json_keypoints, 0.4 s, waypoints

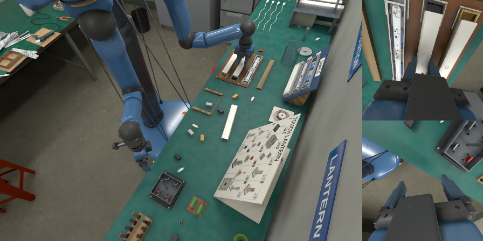R 268 -424 68, 3 -4 -100, 67 -74 5, 94. L 420 331 34, 0 0 -100, -100 0 0, 32. Base. Camera 670 -611 908, -36 42 -83, 86 49 -12
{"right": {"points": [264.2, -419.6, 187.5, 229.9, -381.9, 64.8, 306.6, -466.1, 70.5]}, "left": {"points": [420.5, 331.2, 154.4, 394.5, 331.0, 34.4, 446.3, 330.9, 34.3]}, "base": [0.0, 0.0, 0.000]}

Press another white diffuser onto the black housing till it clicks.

{"right": {"points": [264.2, -419.4, 187.6, 229.8, -381.7, 64.9, 306.5, -465.9, 70.6]}, "left": {"points": [418.6, 330.2, 140.6, 397.6, 330.1, 20.7, 439.5, 329.9, 20.6]}, "base": [0.0, 0.1, 0.000]}
